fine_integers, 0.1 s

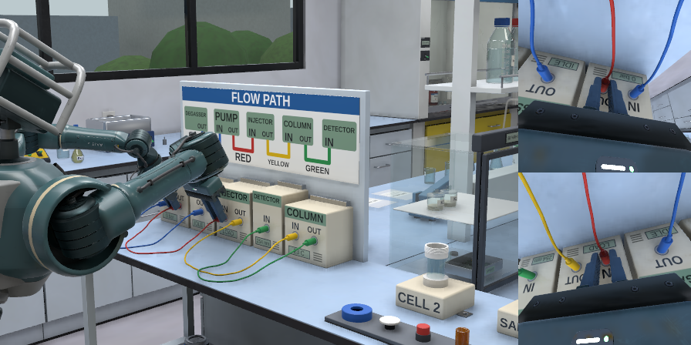R 598 47 69, 49 0 -87, 1 100 1, 18. L 599 243 68, 49 -1 -87, 2 100 -1, 14. Base. Camera -585 -1374 521, 67 72 -18, 73 -69 -1
59815,4709,6887,162,26292,53,1771,59944,24322,6817,183,26251,-140,1356,0,0,0

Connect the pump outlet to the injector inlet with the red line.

59684,4668,6957,171,26290,45,3155,59694,24284,6825,218,26297,-145,3156,-24,-4,1
